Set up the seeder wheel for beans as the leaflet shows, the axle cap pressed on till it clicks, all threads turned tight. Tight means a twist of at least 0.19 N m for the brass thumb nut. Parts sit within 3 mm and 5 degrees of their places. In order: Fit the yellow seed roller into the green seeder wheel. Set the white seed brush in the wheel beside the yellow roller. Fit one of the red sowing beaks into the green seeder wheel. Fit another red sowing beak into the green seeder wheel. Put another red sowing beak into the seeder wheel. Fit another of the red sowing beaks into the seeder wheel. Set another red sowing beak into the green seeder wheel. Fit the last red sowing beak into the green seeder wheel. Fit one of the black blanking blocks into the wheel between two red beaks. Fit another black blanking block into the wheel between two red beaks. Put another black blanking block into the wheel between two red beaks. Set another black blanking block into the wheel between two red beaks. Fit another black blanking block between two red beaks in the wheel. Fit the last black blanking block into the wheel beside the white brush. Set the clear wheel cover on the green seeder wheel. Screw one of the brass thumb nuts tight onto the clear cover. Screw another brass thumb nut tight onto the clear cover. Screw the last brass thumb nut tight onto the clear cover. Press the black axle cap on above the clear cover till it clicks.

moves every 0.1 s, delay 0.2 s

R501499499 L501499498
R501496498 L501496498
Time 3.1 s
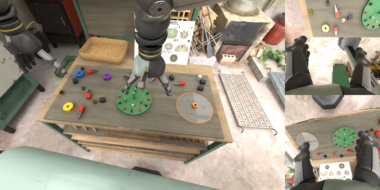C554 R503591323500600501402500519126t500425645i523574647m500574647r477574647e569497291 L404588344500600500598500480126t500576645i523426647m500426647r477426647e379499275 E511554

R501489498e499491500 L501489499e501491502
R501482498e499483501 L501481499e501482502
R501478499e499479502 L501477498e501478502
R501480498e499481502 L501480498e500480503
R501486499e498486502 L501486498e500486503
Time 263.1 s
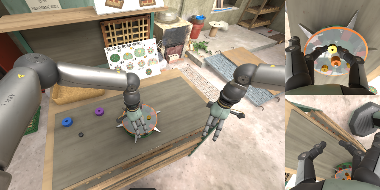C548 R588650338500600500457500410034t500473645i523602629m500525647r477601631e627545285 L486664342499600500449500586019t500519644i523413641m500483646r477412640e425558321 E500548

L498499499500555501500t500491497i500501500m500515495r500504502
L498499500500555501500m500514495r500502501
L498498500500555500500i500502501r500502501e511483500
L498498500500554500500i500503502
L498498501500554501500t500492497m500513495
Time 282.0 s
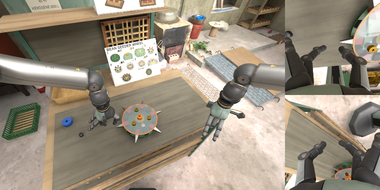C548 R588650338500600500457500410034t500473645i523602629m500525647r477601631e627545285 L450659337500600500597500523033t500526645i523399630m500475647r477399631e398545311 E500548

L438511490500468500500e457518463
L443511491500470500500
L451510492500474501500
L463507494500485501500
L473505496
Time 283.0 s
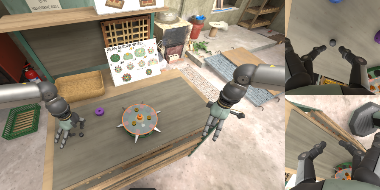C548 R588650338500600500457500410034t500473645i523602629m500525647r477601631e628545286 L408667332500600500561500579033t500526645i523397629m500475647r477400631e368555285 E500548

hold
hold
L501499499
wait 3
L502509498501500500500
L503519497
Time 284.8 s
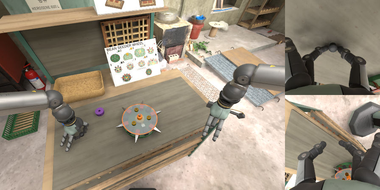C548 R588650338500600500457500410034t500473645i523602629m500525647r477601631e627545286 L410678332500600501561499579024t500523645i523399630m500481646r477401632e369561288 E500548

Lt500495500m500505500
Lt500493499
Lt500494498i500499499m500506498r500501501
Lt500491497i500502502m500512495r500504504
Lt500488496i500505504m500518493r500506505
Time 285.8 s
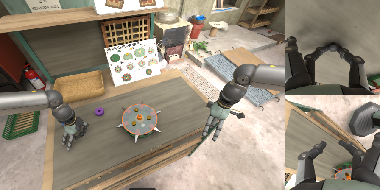C548 R588650338500600500457500410034t500473645i523602629m500525647r477601631e627545286 L410678332501600501561499579018t500520645i523407637m500485646r477408638e369561287 E500548

L498501497i500507504r500502501
L500494497499501501500i500507504r500502501
L503487498500502501500i500507503r500505503
L515482503500503500500t500490497m500513495
L529480506500505500500t500493498i500503501m500508497
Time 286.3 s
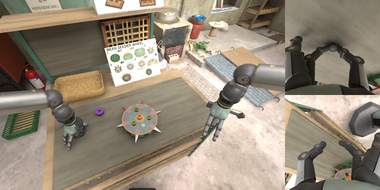C548 R588650338500600500457500410034t500473645i523602629m500525647r477601631e628544286 L410676331500600500562500578018t500520645i523418643m500485646r477412640e369560287 E500548

L543480510500506501500t500495498i500499500m500507498r500501500
L554479513500506500500i500497499r500499499
L559480514499506500500i500496498r500499499
L561481514499506500500i500497498r500501500
L560483513500506500500e545493533
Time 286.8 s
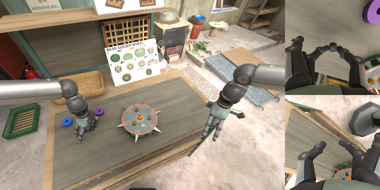C548 R588650338500600500457500410034t500473645i523602629m500525647r477601631e627544286 L434665337500600500570500571019t500520645i523419644m500483647r477416642e381556300 E500548

L561484513500506500500i500498499r500500499e548494532
L562484513500506500500e551495529
L562486514500506500500e555496525
L561488514501506500500e555496521
L560489514501506499500
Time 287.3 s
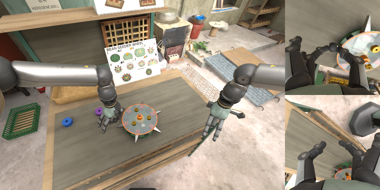C548 R588650338500600500457500410034t500473645i523602629m500525647r477601631e627545285 L463657344499600500577501564019t500520645i523416642m500483647r477417642e401554314 E500548

L553492512501506499500
L544497509500505500500
L529503506500505500500
L517507503500504499500
L506506501
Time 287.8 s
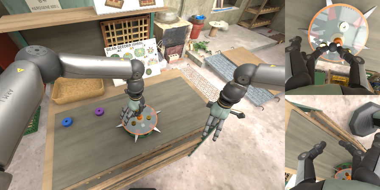C548 R587650338500600500457500410034t500473645i523602629m500525647r477601631e627544285 L491654351499600500583501555019t500520645i523416642m500483647r477416641e429553322 E500548

L500502500
L499500499501500500500
L499499499
hold
L498499500
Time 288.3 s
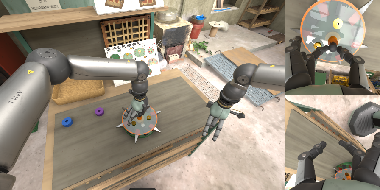C548 R587650338500600500457500410034t500473645i523602629m500525647r477601631e627544285 L495656352500600500585500553019t500520645i523416642m500483647r477416641e434554322 E500548

L497500501
L497503501
L498506499
L499507498
L499506499
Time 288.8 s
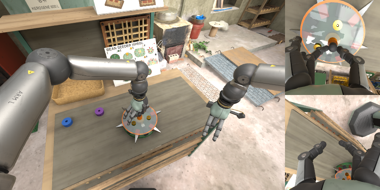C548 R587650338500600500457500410034t500473645i523602629m500525647r477601631e627544285 L494657352500600500585500553019t500520645i523416642m500483647r477416641e434555322 E500548

L499503499
hold
Lt500495499i500501501m500510496r500500501
Lt500493498i500503502m500512495r500501501
Lt500494499m500510497
Lt500498499i500500499m500503499r500501500
Lt500500499i500498499m500499501r500499499
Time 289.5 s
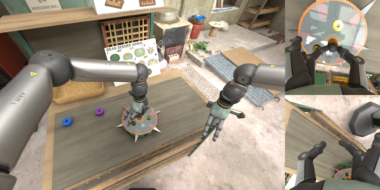C548 R587650338500600500457500410034t500473645i523602629m500525647r477601631e627544286 L494659352500600500585500553018t500520645i523417643m500484646r477416642e434556322 E500548

Lt500501500m500499500r500499499
Lt500501500m500499500
Lt500501500m500499500
Lt500504500i500499499m500496500r500499499
Lt500506500i500493496m500494500r500493496
Lt500504500i500488492r500488493
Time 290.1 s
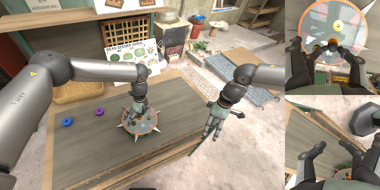C548 R587650338500600500457500410034t500473645i523602629m500525647r477601631e627544285 L494659352500600500585500553023t500522645i523416642m500482647r477416641e434556322 E500548

Lt500501500i500487491
L499498499i500489492r500489493
L499494499i500493494r500492494
L499488499t500499500i500496496m500501500r500494495
L499486499t500497499i500499499m500505498r500499499
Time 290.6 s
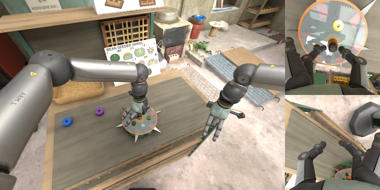C548 R587650338500600500457500410034t500473645i523602629m500525647r477601631e627544285 L494659352500600500585500553032t500526645i523400632m500476647r477401632e434556322 E500548

L499487498t500499500i500497497m500501500r500497497
Li500497498r500496496
L499497499i500496496
hold
Lt500497500i500498498m500504500r500497497
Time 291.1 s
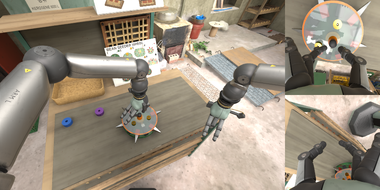C548 R587650338500600500457500410034t500473645i523602629m500525647r477601631e627544286 L494654352500600500585500553029t500524645i523400631m500478647r477400632e433553322 E500548

Lt500496500m500505500
L499499499t500496500m500506500
Lt500496500m500506500r500497497
Lt500496500m500506500
Lt500496500m500506500
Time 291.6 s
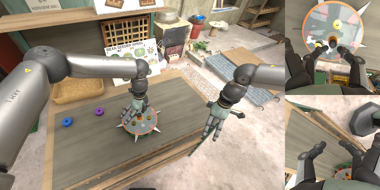C548 R587650338500600500457500410034t500473645i523602629m500525647r477601631e627544285 L494654352500600500585500553021t500521645i523397629m500483647r477401632e433553322 E500548

Lt500496500m500506499
Lt500496500m500506499
Lt500496500m500505500
Lt500496500m500504500
Lt500496500m500504500
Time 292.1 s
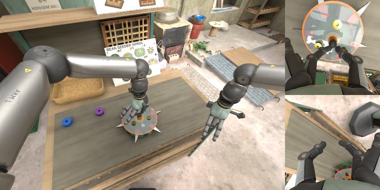C548 R587650338500600500457500410034t500473645i523602629m500525647r477601631e627544285 L494654352500600500585500553006t500515645i523397629m500492646r477401633e433553322 E500548

Lt500496500
Lt500496500
Lt500496500
Lt500495500
Lt500498499m500503498
Lt500497498i500504504m500507497r500499499
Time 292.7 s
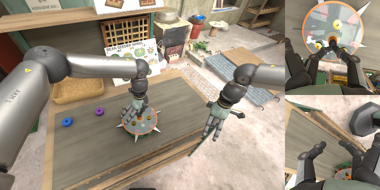C548 R587650338500600500457500410034t500473645i523602629m500525647r477601631e627544285 L494654352500600500585500553000t500510645i523397629m500494647r477401633e433553322 E500548

Li500506505r500501500
Lt500497499i500506505m500506498r500501501
L498499499i500504503
Li500505503r500499499
L498499499i500505503
Li500504503
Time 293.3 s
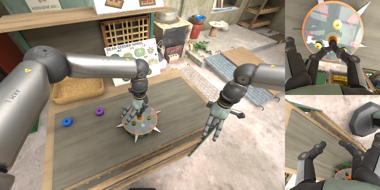C548 R587650338500600500457500410034t500473645i523602629m500525647r477601631e627544285 L494654352500600500585500553000t500510645i523403634m500496646r477404635e433553322 E500548

Lt500497499r500502501
Lm500505498r500503502
L499501500r500504503
L499504500r500503502
L499507499t500498499
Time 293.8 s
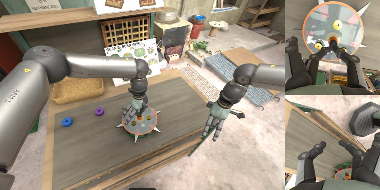C548 R587650338500600500457500410034t500473645i523602629m500525647r477601631e627544285 L494654352500600500585500553000t500510645i523409638m500495647r477407636e433553322 E500548

L499509499m500504498
L499512499
L499515499t500495498i500499499m500507498r500499499
L499515500t500495498i500498498r500498498
Li500497498r500497498
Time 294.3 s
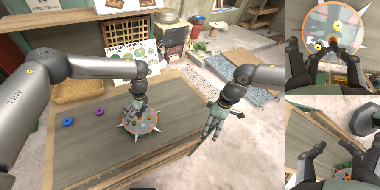C548 R588650339500600500457500410034t500473645i523602629m500525647r477601631e627545287 L494655354500600501585500553000t500510645i523409638m500496645r477409638e434554323 E500548

Lt500495498
Lt500494498i500498499m500509498r500498499
L499512500m500508498
L499504499t500497499i500498498m500504500r500498498
L498495499t500500499i500495496m500498501r500495496
L495487498t500506501i500493494m500491502r500493494
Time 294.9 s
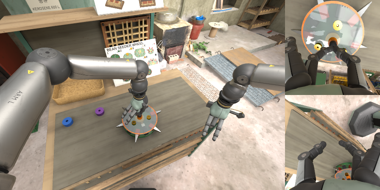C548 R588650339500600500457500410034t500473645i523602629m500525647r477601631e627545287 L494655354500600501585500553000t500510644i523405635m500496644r477405635e434555324 E500548

L488482496t500510501i500494495m500487501r500494495e491479498
L473483492t500512501m500486501e477475496
L458489489t500511500m500489500e464485494
L444494489m500493500e451492490
L435498488e446494485
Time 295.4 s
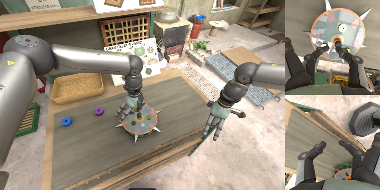C548 R587649338500600500457500410034t500473645i523602629m500525647r477601631e627544285 L486648351500600501585500553019t500519645i523398630m500482647r477398629e427546321 E500548

L432499488
L433500487499500500500
L434500486
L433501485
L434502486
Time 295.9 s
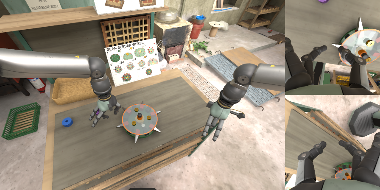C548 R588650338500600500457500410034t500473645i523602629m500525647r477601631e627544285 L452648345500600500585500553030t500525645i523398629m500477647r477398629e399544311 E500548

L433502487
L439502488
L445503488
L457502491
L470501493
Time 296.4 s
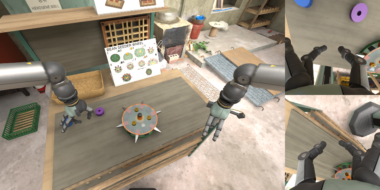C548 R588650338500600500457500410034t500473645i523602629m500525647r477601631e628544286 L418649339500600501585499553030t500525645i523398629m500477647r477398629e374545292 E500548

L485500497
hold
L500499499
hold
L502499499t500502500m500498500
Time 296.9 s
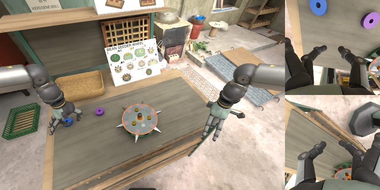C548 R588650338500600500457500410034t500473645i523602629m500525647r477601631e628544286 L407650337500600500585500553030t500525645i523398629m500477647r477398629e367547283 E500548

L509499501
L520500503t500501500
L532500506
L542500507
L554499509
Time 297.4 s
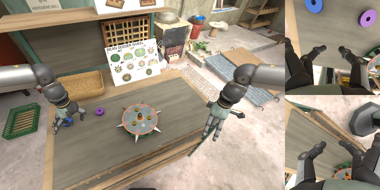C548 R588650338500600500457500410034t500473645i523602629m500525647r477601631e628544286 L413650338500600500585500553033t500526645i523398629m500475647r477398629e369546286 E500548

L561499510e542498540
L566500511e547497540
L565500511
L565500511
L564500511
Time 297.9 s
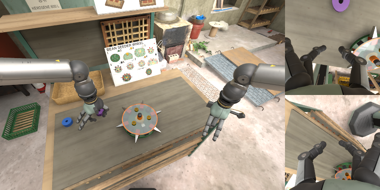C548 R588650338500600500457500410034t500473645i523602629m500525647r477601631e627544286 L443650343500600500585500553033t500526645i523398629m500475647r477398629e387545304 E500548

L564500511
L563499511
L559499509
L551500508
L540499506
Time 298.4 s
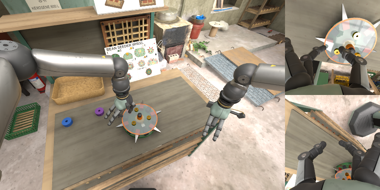C548 R588650338500600500457500410034t500473645i523602629m500525647r477601631e627544285 L481651350499600499585501553033t500526645i523398629m500475647r477398629e421549320 E500548

L527499504
L513499502
hold
hold
hold
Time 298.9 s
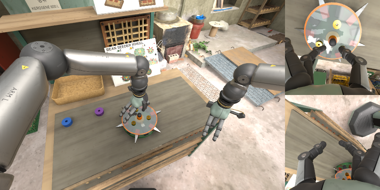C548 R587650338500600500457500410034t500473645i523602629m500525647r477601631e627544285 L494651353500600500585501553033t500526645i523398629m500475647r477398629e433550322 E500548

L499507499501500499500
L499515499m500501500
L498516499e504506501
L498513499t500498500m500502500e505506500
L499510499m500503499
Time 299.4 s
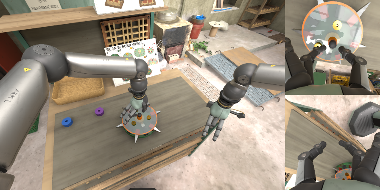C548 R587650338500600500457500410034t500473645i523602629m500525647r477601631e627544285 L494656353500600500585500553033t500526645i523398629m500476647r477398629e434553322 E500548

L499508499t500496499i500504504m500505499r500503503
Lt500499500i500499500m500501500r500499500
Lt500497499i500502502m500504499r500502502
Lt500500501i500499499m500499501r500499499
Lt500498501m500502501
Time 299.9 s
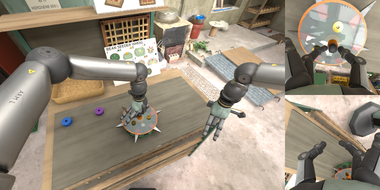C548 R587649338500600500457500410034t500473645i523602629m500525647r477601631e627544285 L494658353500600500585500553027t500524645i523398630m500479646r477398629e434554322 E500548

Lt500496501i500498498m500503501
Lt500495500m500505500
Lt500494500m500505500
Lt500497498i500499499m500505498r500498498
Lt500497498i500501501r500501500
Li500502502r500502501
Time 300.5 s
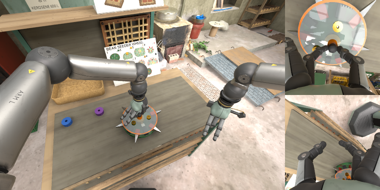C548 R587649338500600500457500410034t500473645i523602629m500525647r477601631e627544285 L494658353500600500585499553021t500520646i523400631m500482647r477400632e434554322 E500548

Li500502502r500502501
Li500502502
hold
hold
hold
L499498498i500501500r500496497
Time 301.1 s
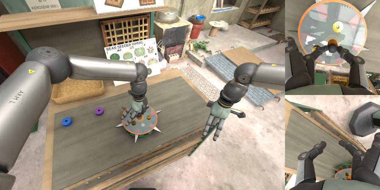C548 R587649338500600500457500410034t500473645i523602629m500525647r477601631e627544285 L494658353500600500585499553021t500521645i523403634m500482646r477408638e434554322 E500548

L499497498
L499497499i500502501
L499497499i500504503
hold
hold
hold
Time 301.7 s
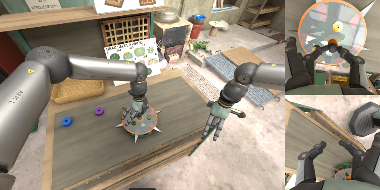C548 R587649338500600500457500410034t500473645i523602629m500525647r477601631e627544285 L494658353500600500585499553021t500521645i523407636m500482646r477406636e434554322 E500548

Lt500498499m500502499r500499499
Lt500501500i500499499m500501500r500499500
Lm500499500
Lt500501500r500499499
Lt500501500m500499500r500500501
Lt500502500m500499500r500499500
Lt500504500m500496500
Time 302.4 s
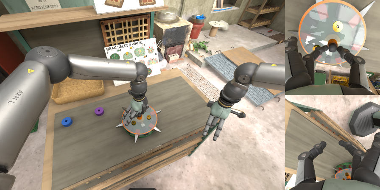C548 R587649338500600500457500410034t500473645i523602629m500525647r477601631e627544285 L494658353500600500585499553023t500522645i523408637m500481647r477406636e434553322 E500548

Lt500503500i500496498m500496500r500497498
Li500493495r500495496
Li500493495m500498500r500494495
L499497499t500501500i500496496m500498500
L499493499r500496497
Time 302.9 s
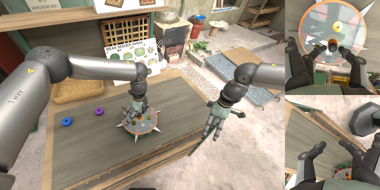C548 R587649338500600500457500410034t500473645i523602629m500525647r477601631e627544285 L494658353500600500585499553030t500525645i523403634m500477647r477403634e434553322 E500548

L499489499i500497497
L499486498
L496484498t500503500m500497500r500498498
L492482498t500504500
L481484496m500497500
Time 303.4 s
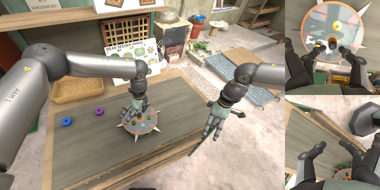C548 R587649338500600500457500410034t500473645i523602629m500525647r477601631e627544285 L494654353500600500585499553033t500526645i523398630m500475647r477399631e433551322 E500548

L466489492
L450493490r500497497
L439496488
L433498486
L433499486e447496478
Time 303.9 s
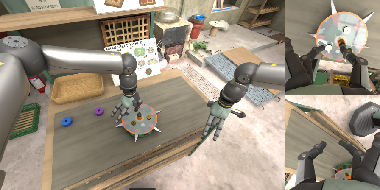C548 R587649338500600500457500410034t500473645i523602629m500525647r477601631e627544285 L480647350500600501585499553040t500530645i523398630m500472647r477399631e419546319 E500548

L433501486499500501500e450496475
L433502486e452497471
L433503486
L433502487
L436502487
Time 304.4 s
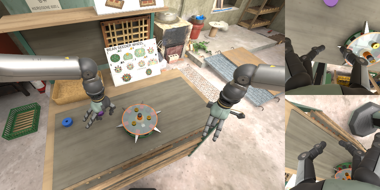C548 R588650338500600500457500410034t500473645i523602629m500525647r477601631e627544285 L441648343500600501585500553040t500530645i523398630m500472647r477399631e384545302 E500548

L441502488
L451502490
L464502492e487499482
L478501495e493499490
L491500498
